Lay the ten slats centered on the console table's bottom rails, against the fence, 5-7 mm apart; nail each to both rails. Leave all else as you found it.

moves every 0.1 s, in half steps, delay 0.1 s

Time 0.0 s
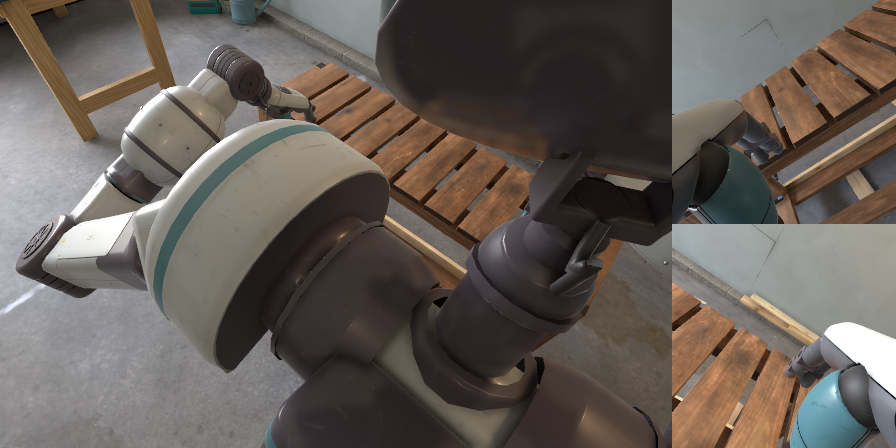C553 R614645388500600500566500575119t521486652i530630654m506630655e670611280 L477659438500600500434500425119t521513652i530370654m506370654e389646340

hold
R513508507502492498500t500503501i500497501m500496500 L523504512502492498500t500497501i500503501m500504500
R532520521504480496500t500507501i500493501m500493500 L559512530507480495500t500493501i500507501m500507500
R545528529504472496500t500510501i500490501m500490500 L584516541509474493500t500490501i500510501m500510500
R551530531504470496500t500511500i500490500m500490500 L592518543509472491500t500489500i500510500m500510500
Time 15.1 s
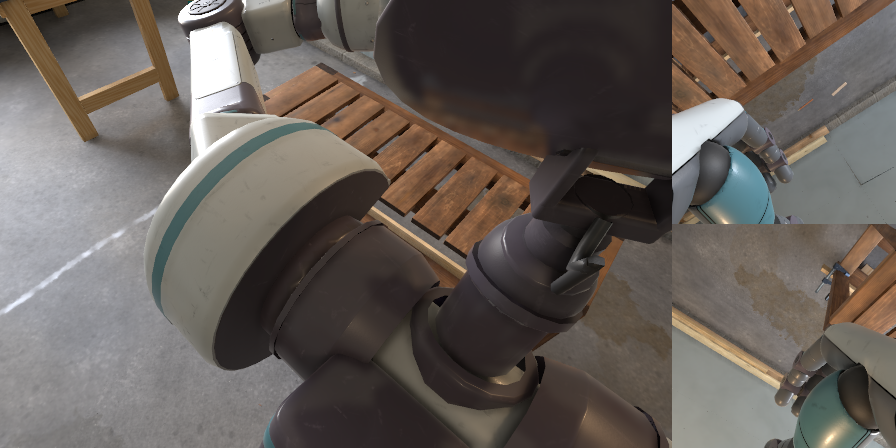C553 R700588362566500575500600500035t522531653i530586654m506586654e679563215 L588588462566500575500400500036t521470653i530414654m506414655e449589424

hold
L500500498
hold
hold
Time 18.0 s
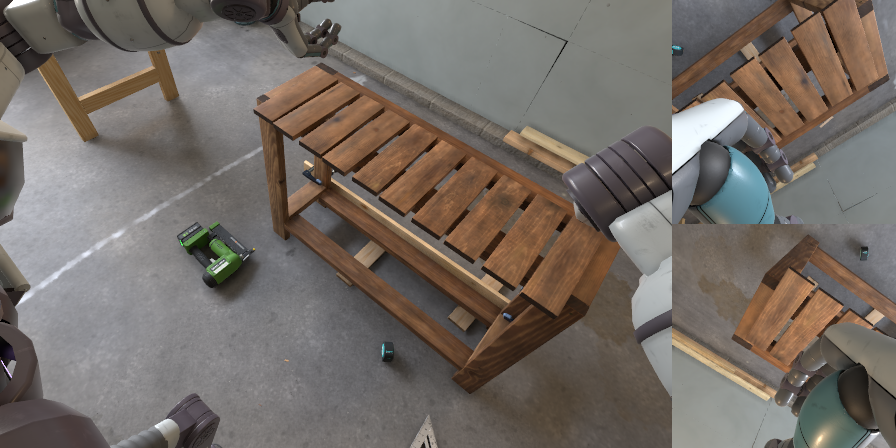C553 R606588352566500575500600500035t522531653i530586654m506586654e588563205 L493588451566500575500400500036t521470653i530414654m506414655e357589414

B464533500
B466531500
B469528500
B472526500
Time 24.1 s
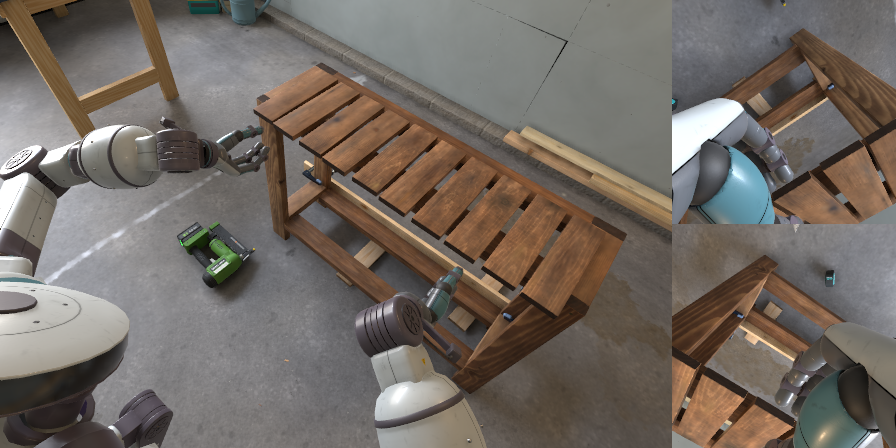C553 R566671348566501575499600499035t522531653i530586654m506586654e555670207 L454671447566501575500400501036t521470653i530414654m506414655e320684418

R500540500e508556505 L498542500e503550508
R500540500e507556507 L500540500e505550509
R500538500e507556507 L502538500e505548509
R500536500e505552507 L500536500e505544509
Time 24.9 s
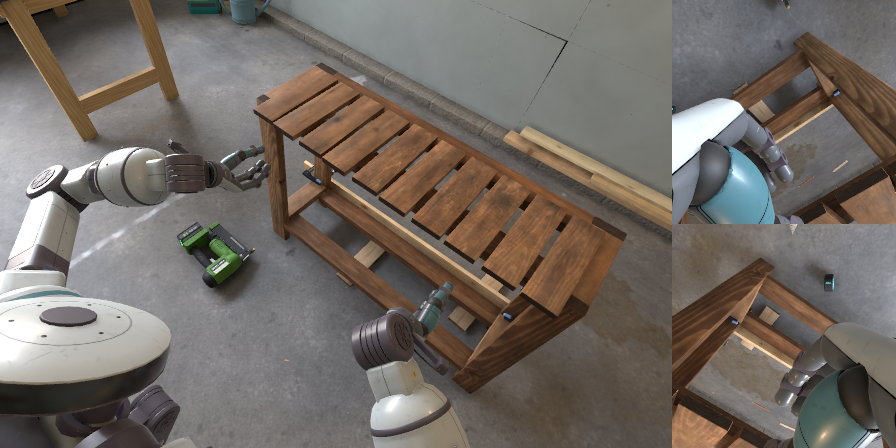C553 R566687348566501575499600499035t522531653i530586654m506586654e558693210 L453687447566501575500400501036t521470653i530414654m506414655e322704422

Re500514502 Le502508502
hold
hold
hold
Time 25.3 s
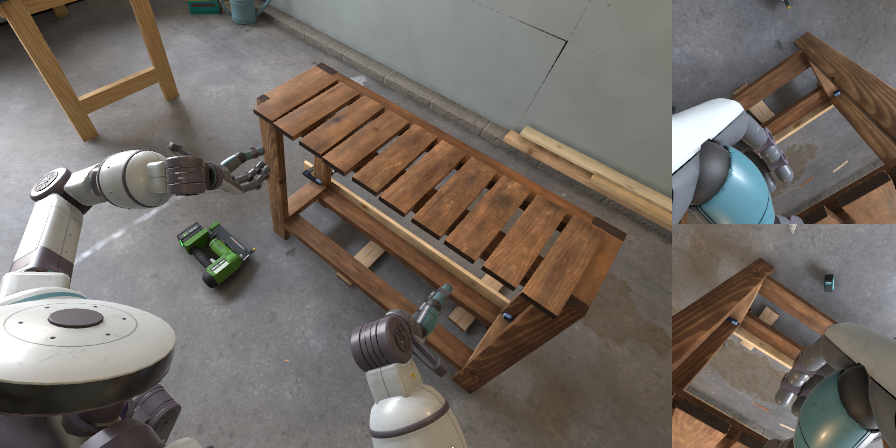C553 R566688348566501575500600500035t522531653i530586654m506586654e558696210 L453688447566501575500400500036t521470653i530414654m506414655e322706422

R500512502e500522504 L502510500e500512500
R500526502e501552510 L502526500e502530500
R502542502e501566510 L502542502e500542502
R502548500e501566508 L502548502e498546502
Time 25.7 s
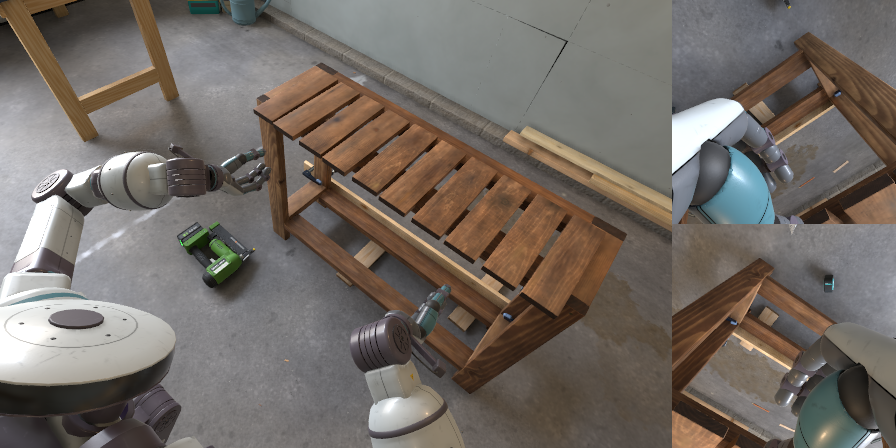C553 R566690348566501575499600499035t522530653i530586654m506586654e558701212 L453690447566501575500400501036t521470653i530414654m506414655e323708422

R500542500e499560506 L500542500e498542502
R498534500502500498500e500550504 L498534498e498534500
R498526500e500542504 L498526498e498528500
R498516498e499530506 L498516500e500520500
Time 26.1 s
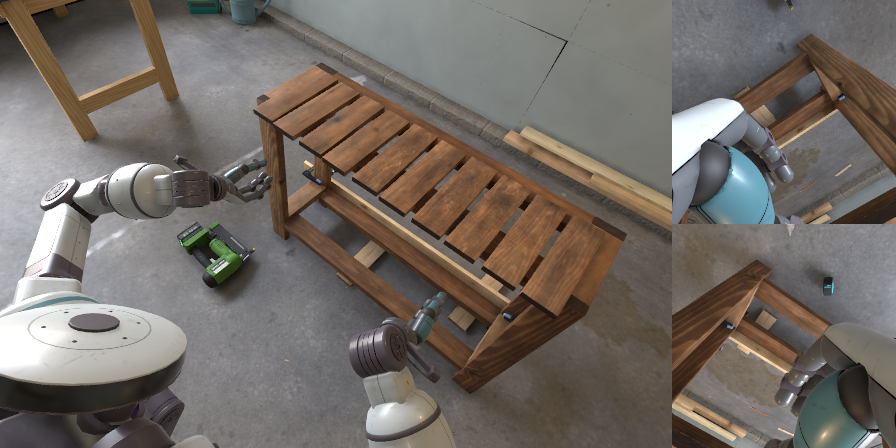C553 R566699348566501575500600500035t522530653i530586654m506586654e558714213 L453699447566501575500400501036t521470653i530414654m506414655e322717422

R500506498 L500508500
hold
hold
L500500500
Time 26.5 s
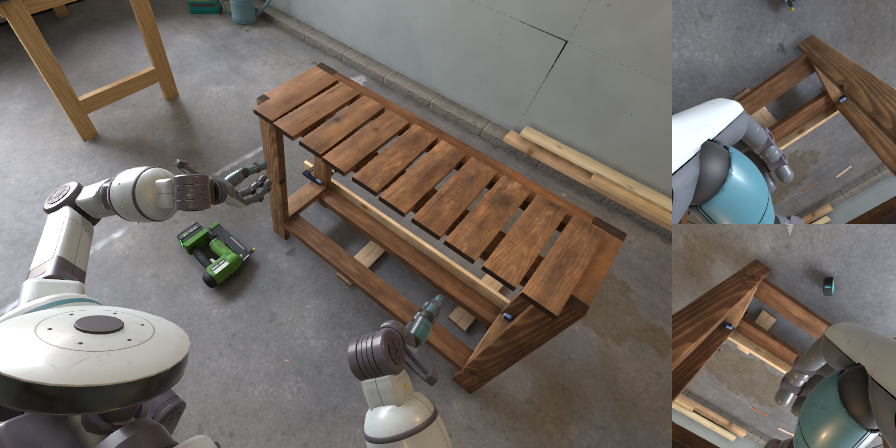C553 R566702348566500575500600500035t522530653i530586654m506586654e558717213 L453702447566501575500400500036t521470653i530414654m506414655e323720422

R508500499 L497500508
R548494487 L479494544
R589488473 L462488583502500498500
R608486467 L452484602
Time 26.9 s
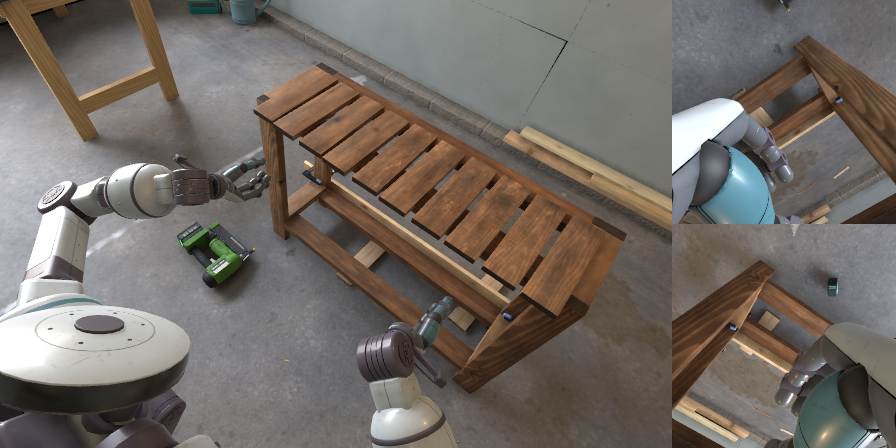C553 R570701347566500575500600500035t522531653i530586654m506586654e557716210 L452701451566501575500400501036t521470653i530414654m506414655e320719421

R612486465 L451486606
R614488465 L451486606
R612488467 L453486604
R607488477 L462488603
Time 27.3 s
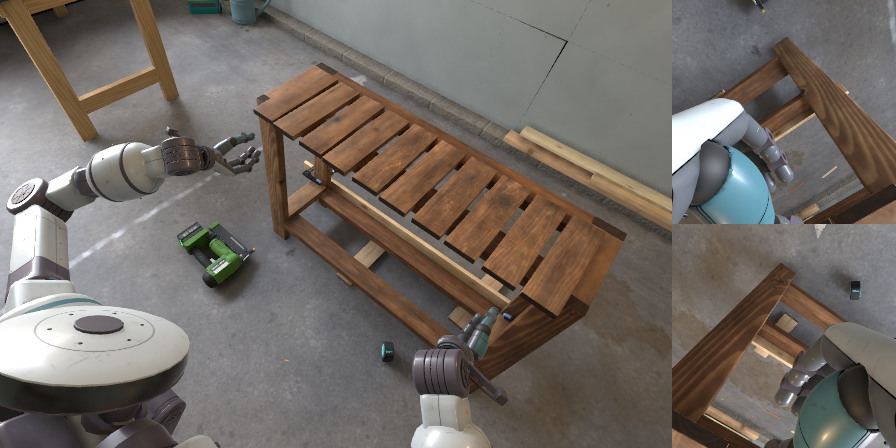C553 R597698339566500575500600500035t522530653i530586654m506586654e554710198 L440697476566499575499400500036t521470653i530414654m506414655e307711416

R602490488 L476490598
R585496515 L504494585
R563498534 L526498565500498500500
R533502529 L524502537
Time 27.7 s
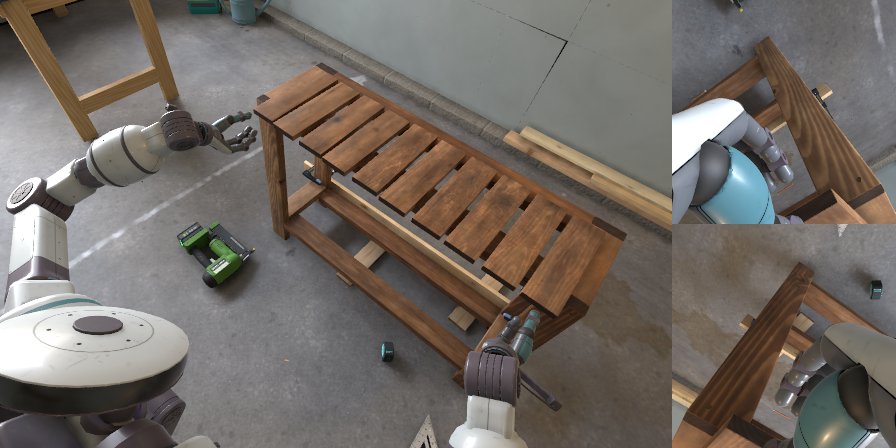C553 R615695337566500576500600500035t522530653i530586654m506586654e555709199 L436695493566499575499400500036t521470653i530414654m506414655e307711417

hold
R498496500
R498496500500502500500
hold
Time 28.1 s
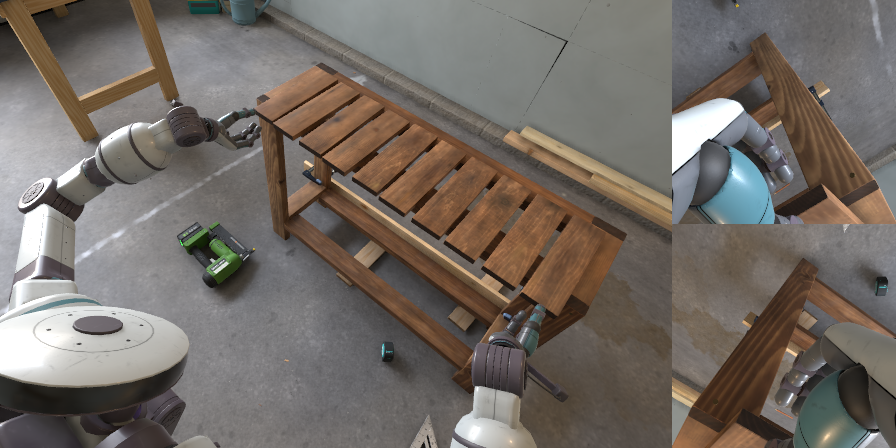C553 R619695341566500575500600500035t522530653i530586654m506586654e556712204 L439695498566499575499400500036t521470653i530414654m506414655e312713419

hold
hold
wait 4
R519498526t500502500i500498500m500497500 L526500525500498500500t500497500i500503500m500504500
R541498552t500504500i500497500m500496500 L551498549500496500500t500496500i500504500m500505500
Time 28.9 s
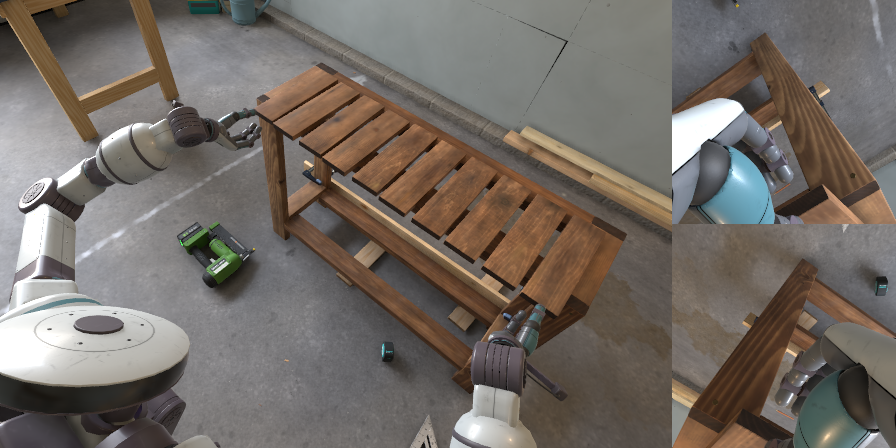C553 R619695341566500575500600500035t522530653i530586654m506586654e556712205 L439695498566499575499400500036t521470653i530414654m506414655e312713419

R552504566m500496500 L564504561500496500500i500504500m500505500
R546500559500502500500t499503500i500497500m500496500 L557500554500496500500t500497500i500504500m500505500
R525494535t499503500i500497500m500496500 L533494529t500497500i500504500m500505500
R507498511i500497500m500496500 Lt500497500i500504500m500505500
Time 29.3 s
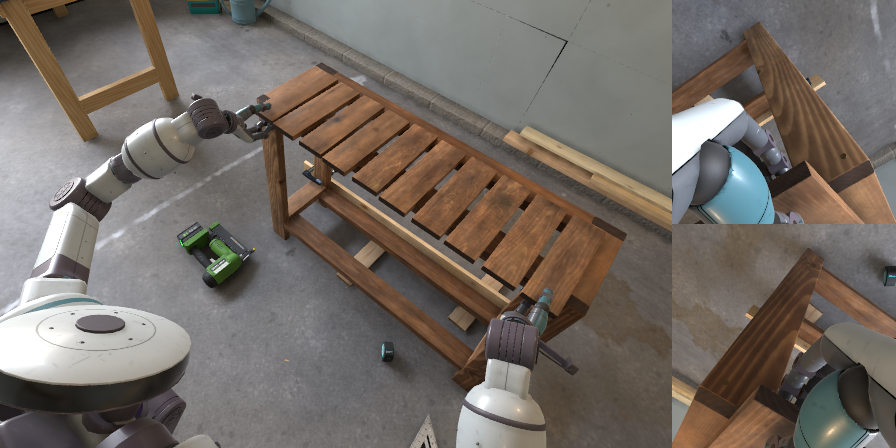C553 R629695353566501575499600500028t522534653i530583654m506581654e560716220 L451695509564500577500400500027t522466653i530419654m506420655e329718425

Rt500503500i500497500m500496500 Lt500497500i500505500m500500499
Ri500497500m500496500 L498498500t500497500i500505500m500499499
Rt500503500i500497500m500496500 Lt500497500i501500500
R500496500502500498500t500503500i500497500m500501500 L498498500502500498500t499496500
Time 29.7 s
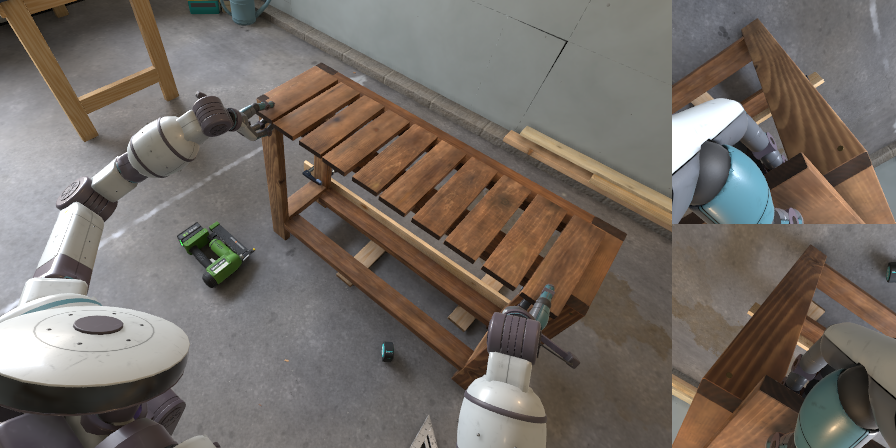C553 R630695355567500574499600500020t521537653i530579654m506577654e560716222 L452695510564500577500400500020t522463653i530423655m506422654e331718426

R495484493511500489500i500497500 L492484495513500489500
R489470487522500480500t500498501i500497501 L487470489524500480500t500496500
R482468478527500475500t500504499i500498499m500496499 L482468478528500477500t500496500
R477476474529500475500t502516495i499490496m500492497 L477476472528500477500t501497499i499505499m500501500
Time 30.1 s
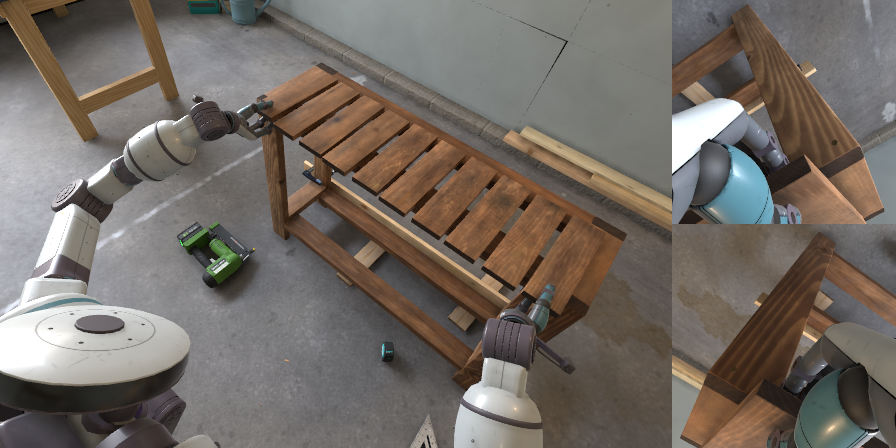C553 R629691354567489574507599508019t521539653i530578655m506578655e559717218 L451692510563488577492401491018t521459653i531421655m505420654e326719424

R466494460529500475500t503527490i499484493m500490496 L466494460528500477500t502486495i499512496m501505498
R455508447527500475500t503529489i499482493m500490496e464480394 L455508449528500477500t503475490i499520493m501509496e398486456
R446520438524498476500t502527490e461450384 L446520438526500477500t503471489i499522492m501510496e386454450
R442530434524498478500e459436389 L442530434524500478500e391436449
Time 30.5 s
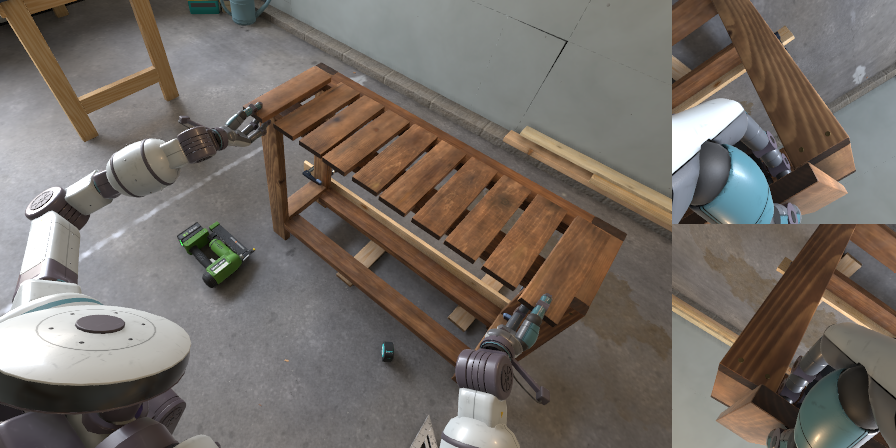C553 R622689345563463568525593527015t522541652i529577654m505576654e553717200 L444689501558463572477407471017t522458652i530421655m506420654e309719416

R446542440522498482500e463446412 L450542439522502482500m500510497e412434453
R451546449518498484500 L455546447520502486500e436446461
R456548453516500485500 L459548452518502486500e451462467
R456556453516500485500 L459556452516502485500e463470472
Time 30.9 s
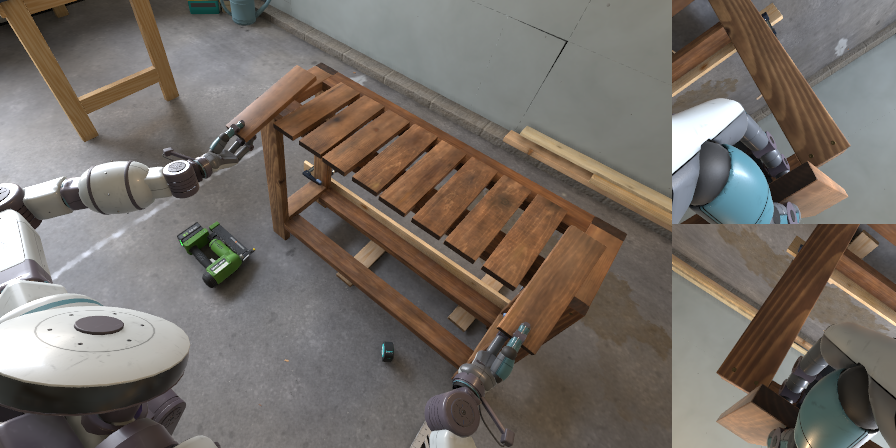C553 R610697332556446562536584541015t522541652i529577654m505576654e545705180 L432697488553445564465417457016t522457652i529421655m506421654e290706406

R454568455518500486500 L459568450516500485500e472476479
R454578457518498486500 L461578450518500486500
R454582457518500486500 L463582450518502486500
R454584457516500485500 L465584450516502485500
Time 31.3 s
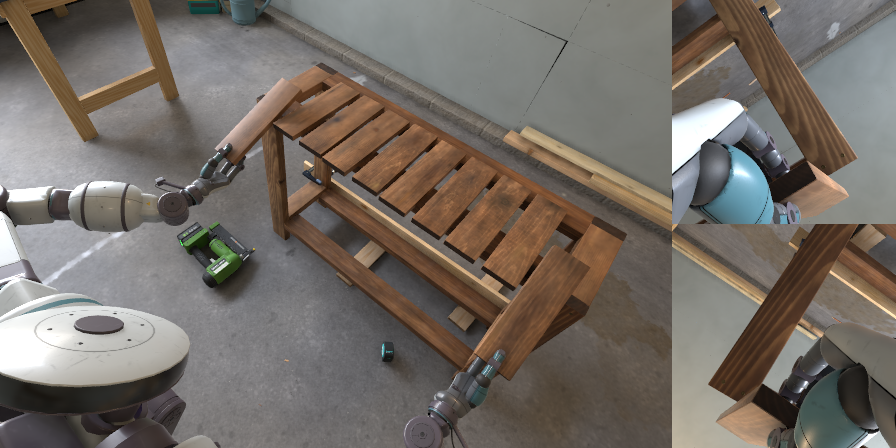C553 R600711322550434556543575550015t522541652i529577654m505576654e541699173 L423711476548434557457425449016t522457652i529421655m506421654e284700401

R454584457515500487500 L465584452513502487500
R456586461511500489500 L467586452511500489500
R455586465509500491500 L469588453509500493500
R457590468 L472590455
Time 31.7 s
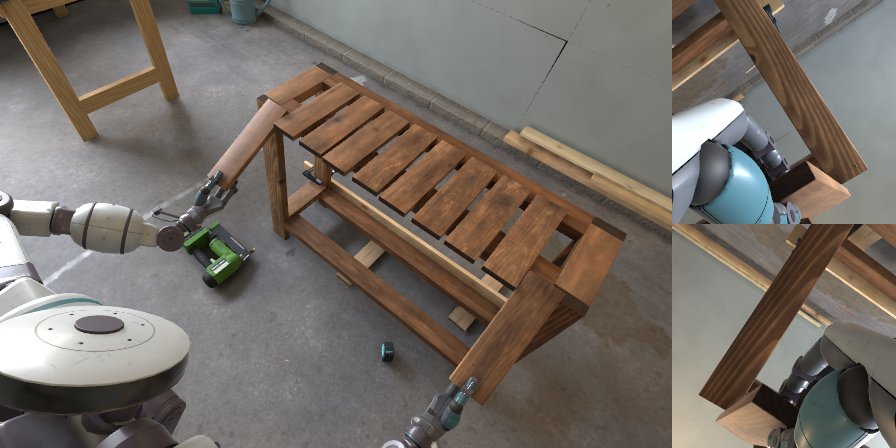C553 R591727314545427551548568556015t522541652i529577654m505576654e540704172 L417727466544426551451432445016t521457652i529421655m506421654e283704399

R460592474502502498500 L478592458t502474490
R469594485498502504500e490554503 L489596467498500502500e507556493
R478598498491500507500 L500598480491500507500
R493598511485500513500 L510596497487498513500
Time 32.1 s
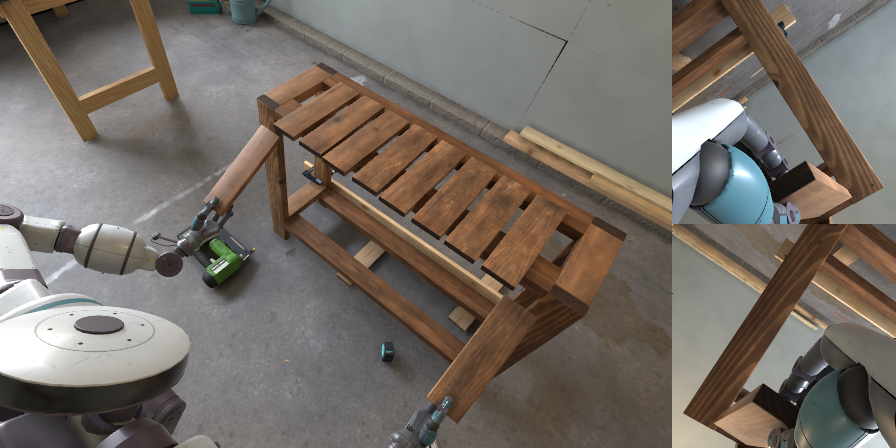C553 R581750307545426550549567556015t521541652i529577654m505576654e538715172 L411750456544425550451433444016t521457652i529421655m506421654e283715397

R502596522482500516500t501526490m501490496 L519596506482498516500
R507594529480500518500 L527594513480500518500
R511594531480500518500 L529592515478500518500
R517590534480500516500 L532590521480500516500e524548500
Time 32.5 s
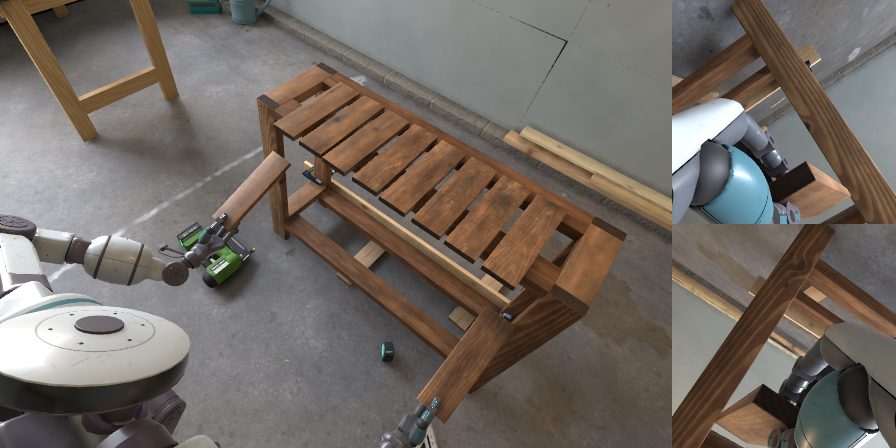C553 R581772312552439559540579546015t521541652i529577654m505576654e535726174 L415772457552438559459422453016t521457652i529421655m506421654e285726396

R522588538482500514500 L535588528482500514500
R530586545487500513500e500560542 L541584536487500513500
R537580550489500509500m501488495 L544580543489500509500i500519493m501511495
R543576553491500507500 L547578551491500507500
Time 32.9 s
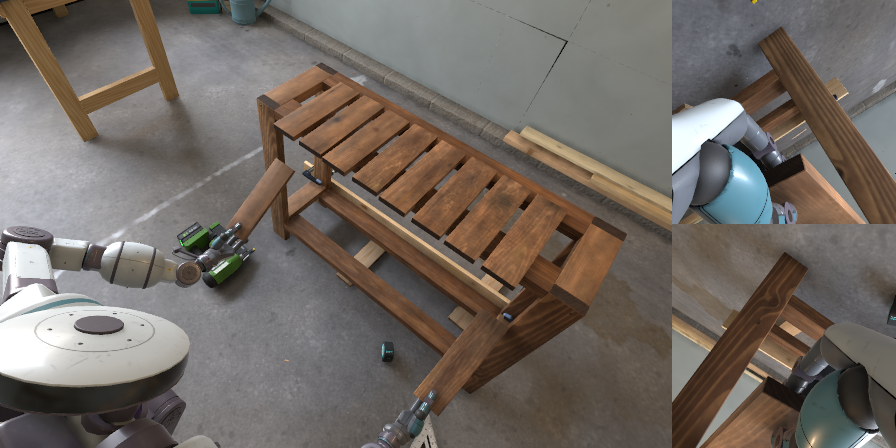C553 R586792321558452566532588536013t519544651i529576654m505578655e534740180 L423792463557451566468413463013t518455651i529423654m506420655e292739395

R547574555493500505500t505522492m501485494 L549574553493502505500
R549574557495500506500 L549574555493502505500t508477492m500514494
R549574557493500507500t508521493m500482492 L549576553493500505500e566554507
R547576555 L549576553493500505500m500518492
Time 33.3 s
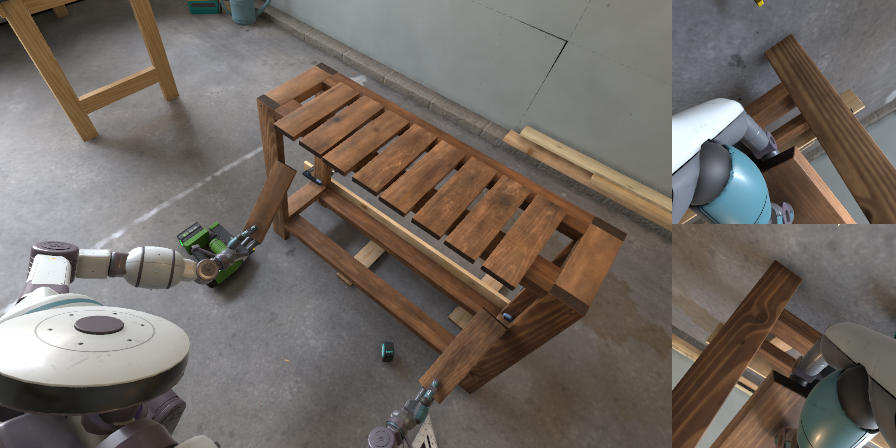C553 R596809333559455567530590533014t515545650i529577654m506581657e532756193 L434809474559455567471411466014t516454651i530423654m506416656e304755394

R547576555493500507500 L549576555491500507500t508476491m500513495
R547576555493500507500t505526490i501485495m501490495 L549574553t505471489i500516495m500507498
R547568555495500506500i501486496m501492497e498538582 L547570553496500504500
R545572553493500505500 L547572551493500505500
